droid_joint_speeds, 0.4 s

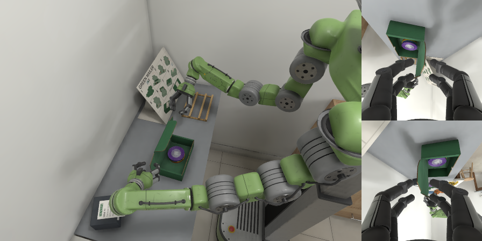R joints 20 2 55 46 97 -125 -132, 585 -165 198, 23 76 -61, -97 25 -5, 33, tips 19 -24 147, 18 24 147, -18 25 147, -18 -24 147. L joints 20 28 31 38 103 -137 -129, 613 185 189, 5 -78 -62, 99 10 -5, 32, tips 19 24 146, 18 -24 147, -18 -25 147, -18 25 146. Torso joints 762. Base. Camera 366 562 1016, 17 -62 -77, -97 -26 -1

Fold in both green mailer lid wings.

[-0.01, 0.14, -0.07, -0.13, 0.00, -0.02, 0.04, 0.74, 0.000, 0.000, 0.000, 0.000, 0.000, 0.000, 0.000, 0.000, 0.000, 0.000, 0.000, 0.000, -0.01, 0.05, -0.05, 0.01, -0.02, 0.06, -0.12, 0.75, 0.000, 0.000, 0.000, 0.000, 0.000, 0.000, 0.000, 0.000, 0.000, 0.000, 0.000, 0.000, 0.000, 0.000, 0.000, 0.000]
